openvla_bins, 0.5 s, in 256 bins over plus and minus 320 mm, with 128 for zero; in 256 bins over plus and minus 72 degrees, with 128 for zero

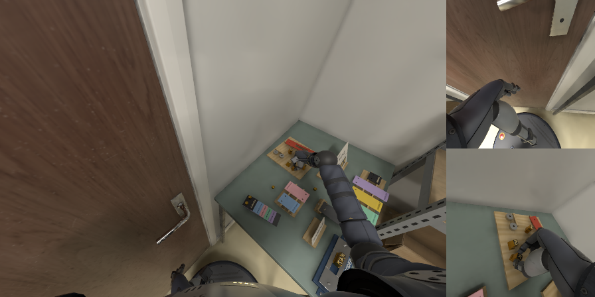R 367 92 798, 0 66 75, 2 -75 66, 2, tips 15 34 124, 16 58 125, 7 45 63, -10 43 56, -22 42 51. L -95 441 544, 29 37 88, 93 13 -35, 96, tips 15 12 123, 21 -106 124, 4 -106 125, -13 -107 122, -28 -104 102. Base. Camera 694, 0 -66 -75

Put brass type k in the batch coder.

128 128 128 128 128 128 33 127 122 129 127 134 129 128 128 128 128 127 129 128 128 128 128 128 128 128 128 128 255 128 128 128 128 128 128 128 128 128 128 128 128 128 128 128 128 128 128
